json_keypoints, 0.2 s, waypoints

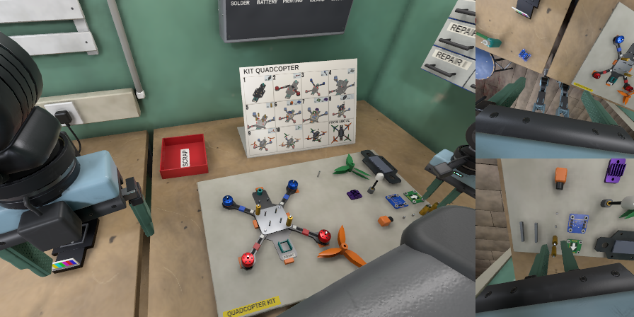R 269 -641 898, -1 0 -100, 99 12 -1, 24. L 360 68 1096, 0 0 -100, 0 -100 0, 110. Base. Head -25 43. Camera 163 -35 1370, 66 -31 -68, -42 -91 0
{"right": {"points": [269.9, -641.2, 1018.5, 246.7, -643.5, 898.7, 290.9, -638.4, 898.3]}, "left": {"points": [359.4, 67.7, 1216.5, 359.7, 2.6, 1096.5, 359.6, 132.6, 1096.5]}, "base": [0.0, 0.0, 0.000], "head": [-0.435, 0.752]}

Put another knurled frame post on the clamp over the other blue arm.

{"right": {"points": [269.5, -642.5, 1017.5, 246.5, -645.3, 897.6, 290.7, -640.2, 897.3]}, "left": {"points": [359.2, 67.9, 1216.9, 359.6, 2.9, 1097.0, 359.4, 132.9, 1096.9]}, "base": [0.1, 0.0, 0.000]}
